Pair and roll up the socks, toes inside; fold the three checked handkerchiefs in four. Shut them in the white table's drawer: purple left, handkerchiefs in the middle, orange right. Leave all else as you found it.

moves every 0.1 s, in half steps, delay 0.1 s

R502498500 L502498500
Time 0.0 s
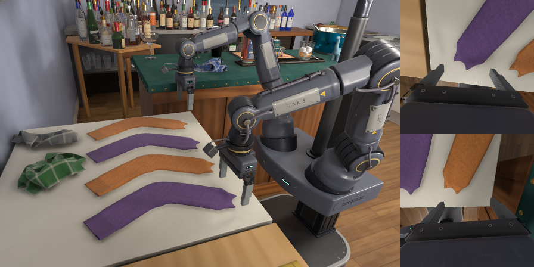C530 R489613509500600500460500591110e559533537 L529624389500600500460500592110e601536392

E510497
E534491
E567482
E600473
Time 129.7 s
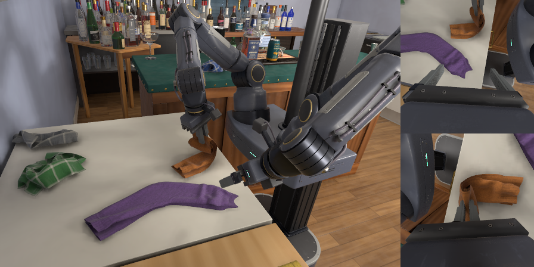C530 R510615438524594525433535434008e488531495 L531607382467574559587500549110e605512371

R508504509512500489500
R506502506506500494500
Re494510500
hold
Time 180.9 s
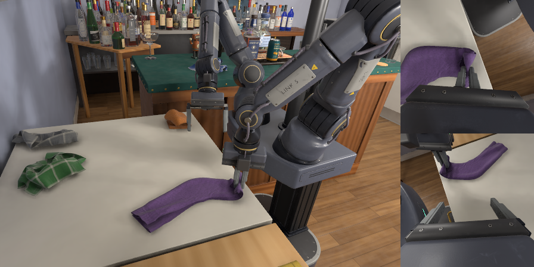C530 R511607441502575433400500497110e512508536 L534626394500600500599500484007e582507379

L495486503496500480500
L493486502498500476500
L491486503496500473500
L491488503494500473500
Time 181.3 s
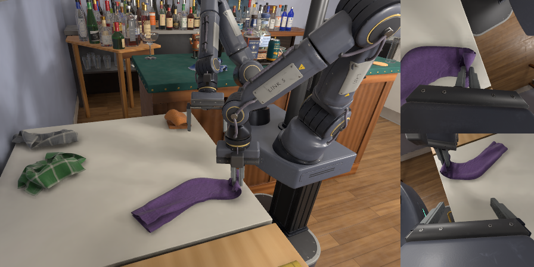C530 R511607441502575433400500497110e512508536 L532623394516599498597484484007e574510377

L491492503494500473500
L491496503496500473500
L489498503496500473500
L487498502496500473500
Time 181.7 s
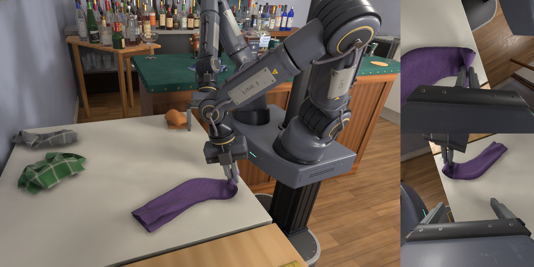C530 R511607441502575433400500497110e512508536 L529622395535593495592464485007e562516377

L486498504494500473500
L486498504494500475500
L486498504496500475500
L487500502496500473500
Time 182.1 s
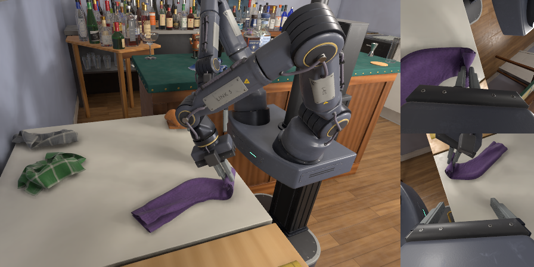C530 R511607441502575433400500497110e512508536 L526621395553584491583446487007e550523378

L489504503496502473500
L489510503496500473500
L489516503496500475500
L489520501495500477500
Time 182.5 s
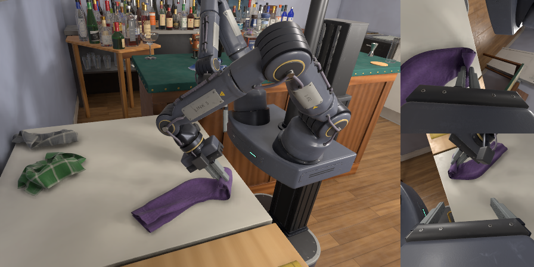C530 R511607441502575433400500497110e512508536 L523623396569572489571431488007e538532381

L491516501496500482500
L496512501497500489500
hold
L502502501
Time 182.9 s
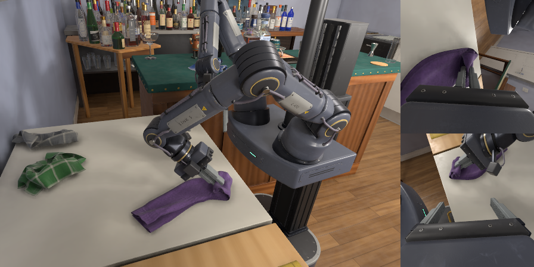C530 R511607441502575433400500497110e513508536 L521626396576563488563423490007e532538383

L502500501500500500500
hold
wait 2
L502494501500500500511
L502490501500500500518
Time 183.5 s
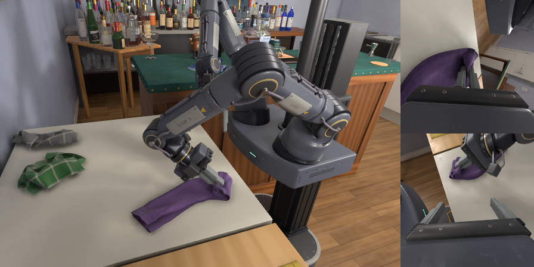C530 R511607441502575433400500497110e512508536 L521626396577563488562422490007e532538383

L502490501
L504490501500500500521
L504490499
L503490499
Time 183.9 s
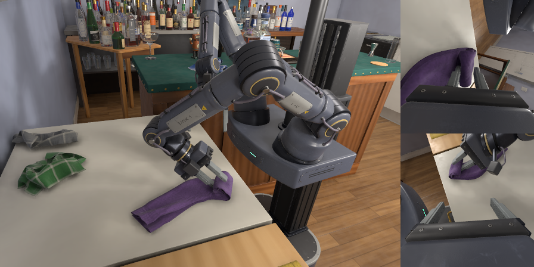C530 R511607441502575433400500497110e512508536 L521625396577563488562422490032e533537383

hold
hold
hold
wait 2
L497496503501500504500
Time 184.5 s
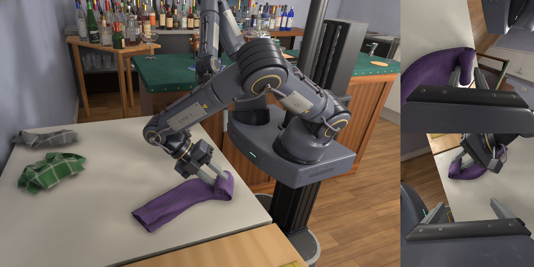C530 R511607441502575433400500497110e512508536 L521624396577563488562422490032e533536383

L491490503502500507503
L484484505503500511500
L482482504503500516505
L486476504503500522500
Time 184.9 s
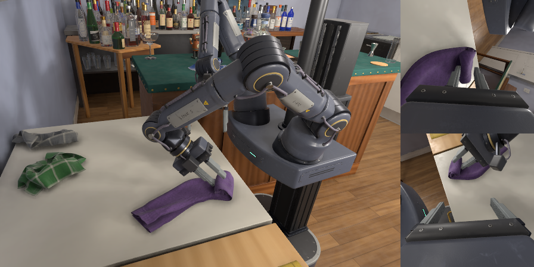C530 R511607441502575433400500497110e512508536 L518621396572568489567427489034e536533383

L493472502504500527500
L497470501504500531500
L500472500506500534505
L500480500506500534500
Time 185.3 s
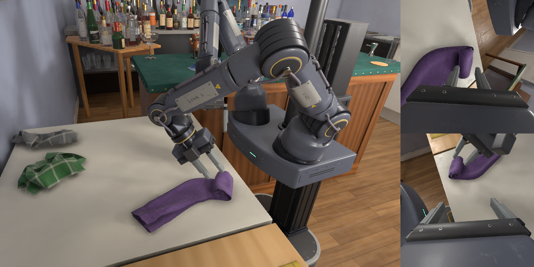C530 R511607441502575433400500497110e512508536 L517616397557582491581442487042e547523381

L504490501506500532504
L506494500506500532500
L511496499506500534505
L515496499504500533500
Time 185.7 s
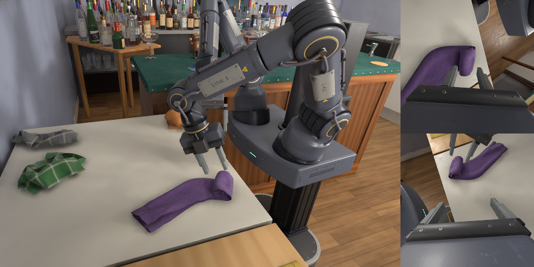C530 R511607441502575433400500497110e512509536 L517614397535593494592464485051e561515379

L516496497506500534504
L513498498506500534500
L515500499506500534500
L515502499506500532500
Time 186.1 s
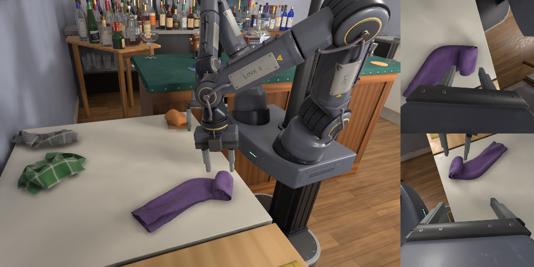C530 R511607441502575433400500497110e512509536 L520614396511599498598489484055e576508380

L513506498506500534503
L513510498506500534500
L515512499504500531500
L513512498504498525500
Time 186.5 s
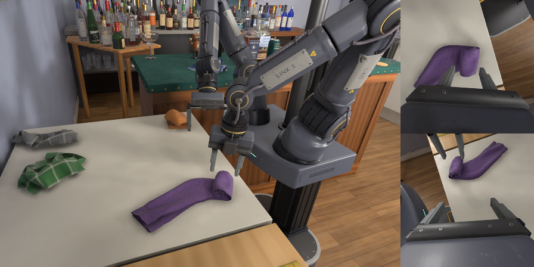C530 R511607441502575433400500497110e512509536 L523615396489599502598511484058e586505382

L509508499502500518500
L504502499501500509500
hold
hold
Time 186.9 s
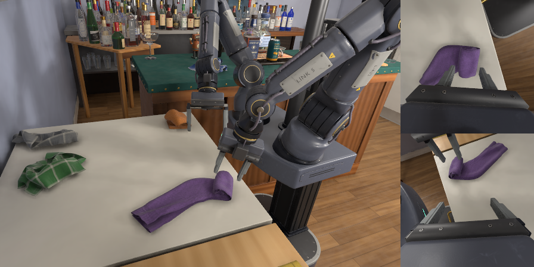C530 R511607441502575433400500497110e512509536 L525617395476597504596524484058e592503384

L506506500501500504500
L511514499502500513500
L514520496504500520500
L513522498503500522500
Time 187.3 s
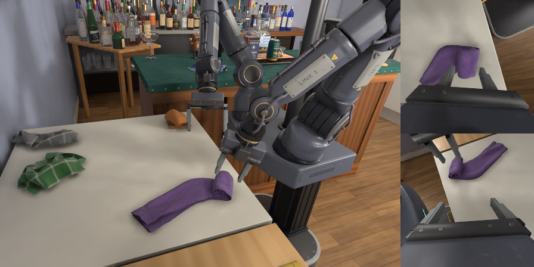C530 R511607441502575433400500497110e512509536 L526619395470595505594531485058e594503384

L510522501501500515500
L503520503
L499518502
L499516502500500500497
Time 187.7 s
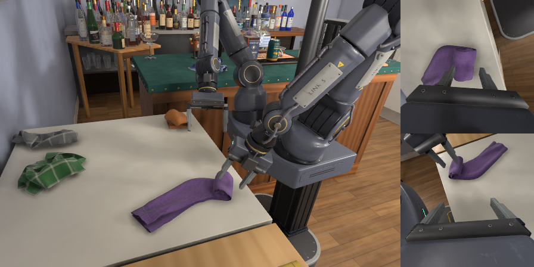C530 R511607441502575433400500497110e512509536 L527624395461592506591539485058e590504383

L497516501
L493514502
L493510502
L496506501
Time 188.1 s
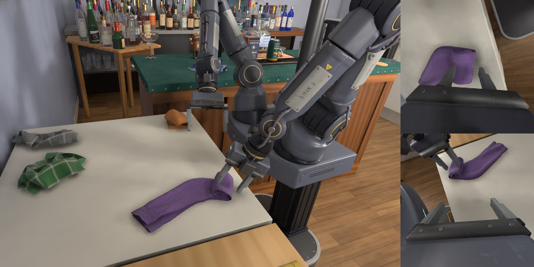C530 R511607441502575433400500497110e512508536 L526627395461592506591539485055e584504384

hold
hold
hold
L499500502500500500492
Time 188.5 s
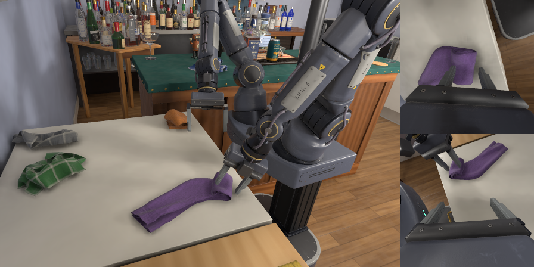C530 R511607441502575433400500497110e512508536 L525628395461592506591539485055e583504384

L497500501500500500484
L497502501
L497502501500500500477
hold
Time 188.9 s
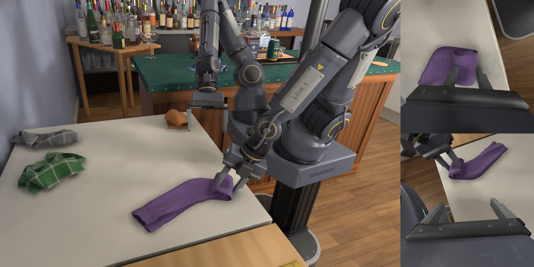C530 R511607441502575433400500497110e512508536 L524628395461592506591539485032e581504385

L499500502500500500490
L499502502500500500490
L497502501500500500490
L497502501500500500490
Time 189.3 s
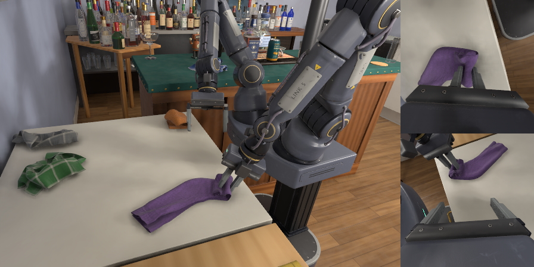C530 R511607441502575433400500497110e512508536 L524629395462592506591539485022e580504385

L497500501500500500490
L497500501500500500491
L497502501500500500494
L497502503499500502494
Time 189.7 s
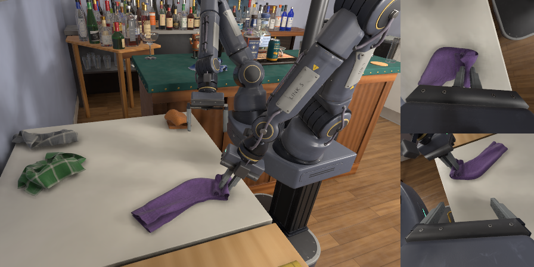C530 R511607441502575433400500497110e512508536 L523629396462592506591539485007e579505385

L497502501
L499502502500500500500
hold
hold
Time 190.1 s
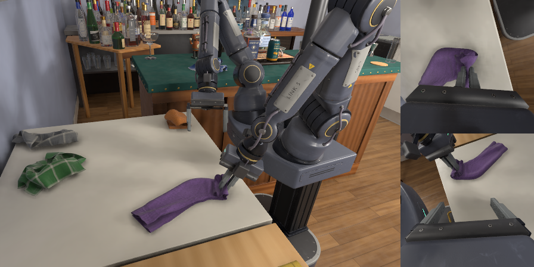C530 R511607441502575433400500497110e512508536 L523630396461592506591539485007e577504387

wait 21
L509498505500500494500
L518496508497500489500e528510467
L528492510496500482500e533508471
L534488511496500475500e524502485
